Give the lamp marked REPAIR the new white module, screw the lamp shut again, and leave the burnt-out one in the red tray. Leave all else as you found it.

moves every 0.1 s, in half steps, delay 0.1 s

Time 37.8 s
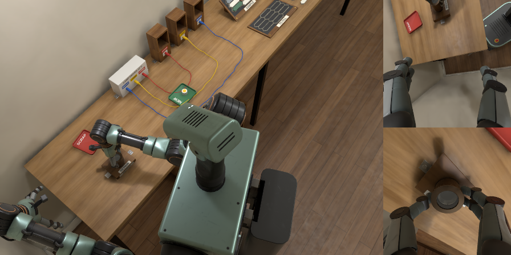C559 R399828412500600499467501594049t500466645i512533646m488533646e476773391 L360778342509590542558530424126t500575645i512426647m488426647e425755294

R504496499498392501500
R504496499498392501500
R503496501500392500500
R503496501500392500500
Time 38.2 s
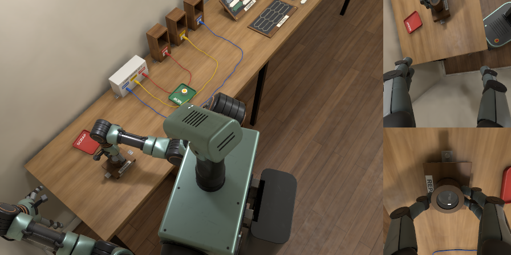C559 R400828412501600499410501543049t500466645i512533646m488533646e476773391 L360778342509590542558530424126t500575645i512426647m488426647e425755294

R503496501500392500500
R504496502500394500500
R503496501500392500500
R503496501500394500500
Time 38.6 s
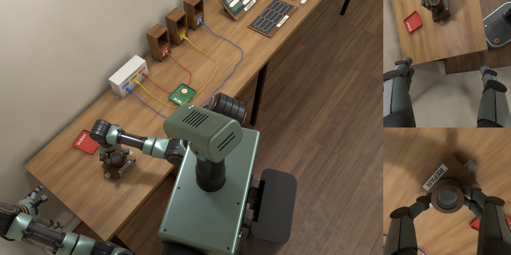C559 R400828412501600500410501457049t500466645i512533646m488533646e476773391 L360778342509590542558530424126t500575645i512426647m488426647e425755294

R503496501500392500500
R503496501500394500500
R503496501500392500500
R503496501500394500500
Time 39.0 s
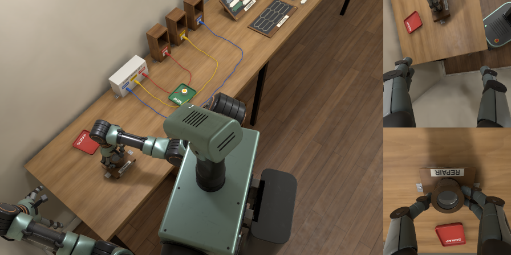C559 R400827412501600500457501410049t500466645i512533646m488533646e476773391 L360778342509590542558530424126t500575645i512426647m488426647e425755294

R503496501500392500500
R503496501500394500500
R502496499498394501500
R502496499498394501500
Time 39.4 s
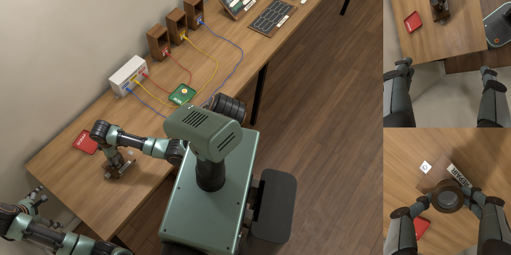C559 R399827412501600500533500405049t500466645i512533646m488533646e476773391 L360778341509590542558530424126t500575645i512426647m488426647e425755294

R502496499501392502500
R502496499501404502500
R502496499500424500500
R502496499500452500500
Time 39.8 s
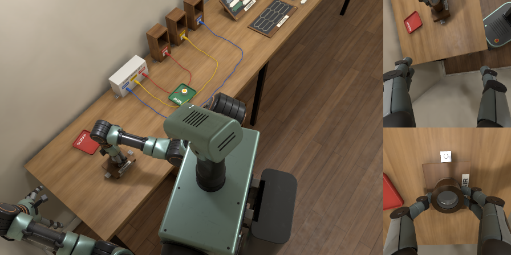C559 R399827412500600501585501448049t500466645i512533646m488533646e477773391 L360778342509590542558530424126t500575645i512426647m488426647e425755294

hold
R503496501500496500500
hold
hold
Rt500513497i500490498m500490498
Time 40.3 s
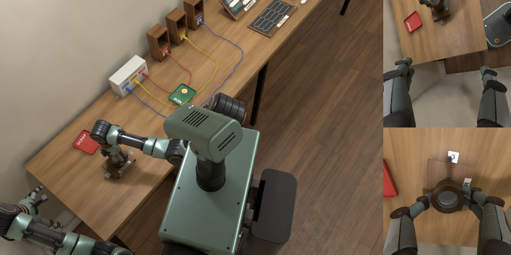C559 R399827412500600500590500456051t500465645i512534646m488534647e477773391 L360778342509590542558530424126t500575645i512426647m488426647e425755294

Rt500499500i500499500m500499500
R503498501t500498500i500501500m500501500
R502498499500504500500t500498500i500502500m500503500
R502498499500524500500t500497500i500504500m500504500
R502498499500548500500t500496500i500505500m500505500
R503498501500574500500t500496500
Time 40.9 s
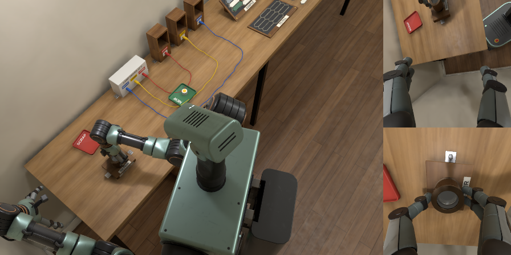C559 R399827412500600501581501441058t500462645i512537646m488537647e476773391 L360778342509590542558530424126t500575645i512426647m488426647e425755294

R504498499500596500500i500502500
R504498499500604500500m500501500
R503498498500606500500
R502498499500608500500
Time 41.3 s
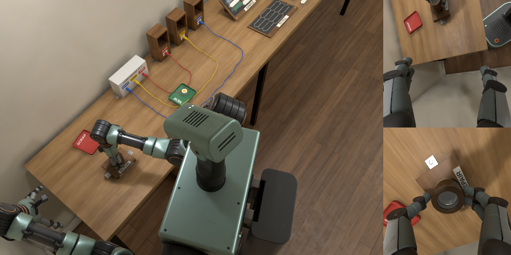C559 R400827412500600501520501402063t500459645i512539646m488539647e476773391 L360778342509590542558530424126t500575645i512426647m488426647e425755294

R502498499500608500500
R503498501500606500500
R504498499500606500500
R503496498500606500500
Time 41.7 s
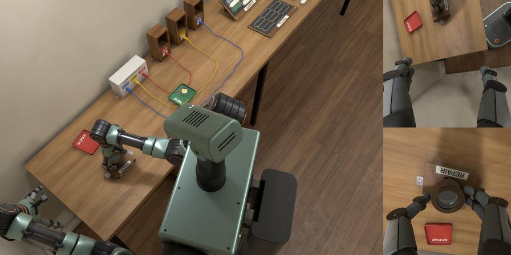C559 R400827412501600500437501422063t500459645i512539646m488539647e476773391 L360778342509590542558530424126t500575645i512426647m488426647e425755294

R503498498500608500500
R502498499500606500500
R502498499500606500500
R502496499500606500500
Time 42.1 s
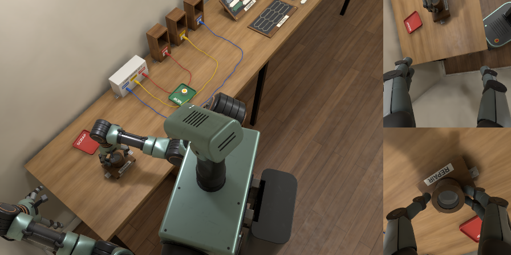C559 R400827412501600499401501490063t500459645i512539646m488539647e476773391 L360778342509590542558530424126t500575645i512426647m488426647e425755294

R503498498500606500500
R503498498500606500500
R502498499500608500500
R502498499500606500500
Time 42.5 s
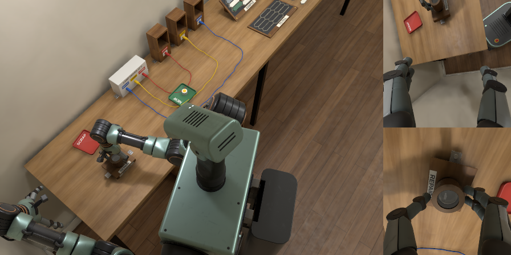C559 R400827412501600499417501555063t500459645i512539646m488539647e477773392 L360778342509590542558530424126t500575645i512426647m488426647e425755294

R502498499500606500500
R501498497500606500500
R499496498500606500500
R502496499500606500500
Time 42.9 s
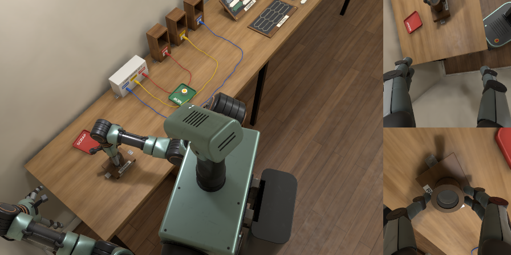C559 R399827412500600499479501598063t500459645i512539646m488539647e477773391 L360778342509590542558530424126t500575645i512426647m488426647e425755294

R502498499500608500500
R502498499502606499500
R502498499502608499500
R500498500500606500500
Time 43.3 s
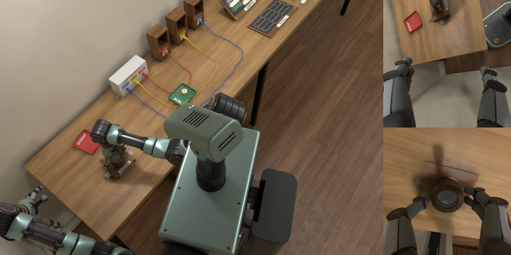C559 R399827412500600500555501584063t500459645i512539646m488539647e477773391 L360778342509590542558530424126t500575645i512426647m488426647e425755294

R501498502500606500500
R501498502500608500500
R503498501500602500500
R502498499500584500500
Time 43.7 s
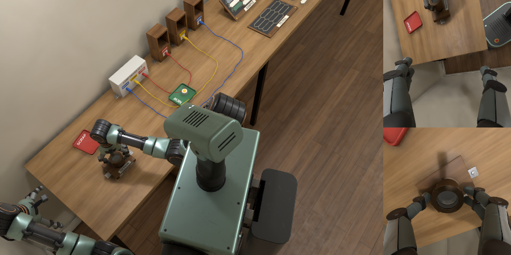C559 R399827412499600500598501522063t500459645i512539646m488539647e477773391 L360778342509590542558530424126t500575645i512426647m488426647e425755294

R502496499500560500500
R502496499500534500500
hold
hold
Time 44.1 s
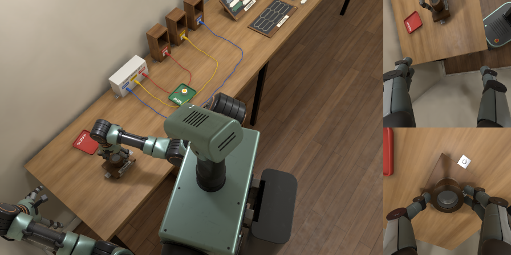C559 R399827412500600500600500493063t500459645i512539646m488539647e477773391 L360778342509590542558530424126t500575645i512426647m488426647e425755294

hold
R502500499t500505500i500495500m500495500
hold
Rt500505500i500495500m500495500
Rt500505500i500495500m500495500
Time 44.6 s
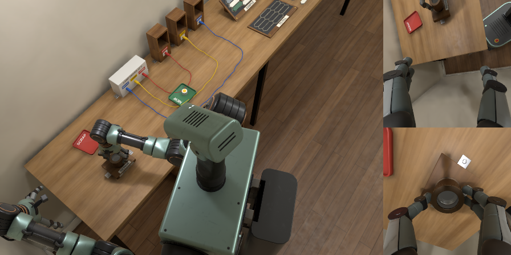C559 R399827412500600500600500493053t500465645i512535647m488534647e477773391 L360778342509590542558530424126t500575645i512426647m488426647e425755294

Rt500505500i500499500m500495500
Rt500503500i500497500m500497500
R504496499500490500500t500512497i500490498m500491498
R504496499500478500500t500521494i500483496m500484496
R502496499500474500500t500525493i500481496m500482496
R502494499500472500500t500525493i500481496m500481496
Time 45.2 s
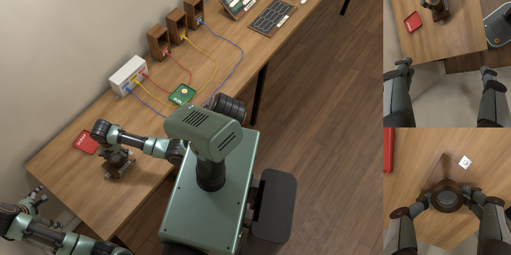C559 R399827412500600500600500506050t500466645i512533646m488533646e477773391 L360778342509590542558530424126t500575645i512426647m488426647e425755294

R503492498501470502500t500525493
R503492498501468502500
R502492499500468500500
R502490499500468500500
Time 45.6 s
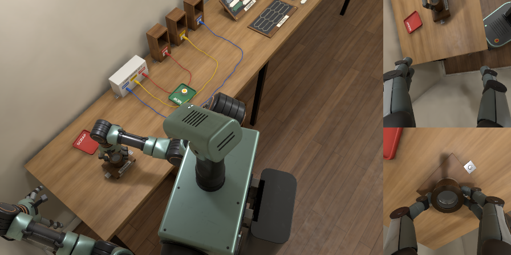C559 R399827412499600500597501525049t500466645i512533646m488532647e477773391 L360778342509590542558530424126t500575645i512426647m488426647e425755294

R503490498500468500500
R503490498500462500500
R503490498500440500500
R503490498501418502500
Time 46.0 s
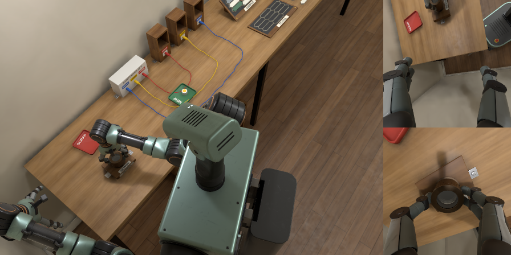C559 R399827412500600500586500551049t500466645i512533647m488533647e476773391 L360779342509590542558530424126t500575645i512426647m488426647e425755294

R503490498501406502500
R503490498500402500500
R504490499500400500500
R504490499500400500500
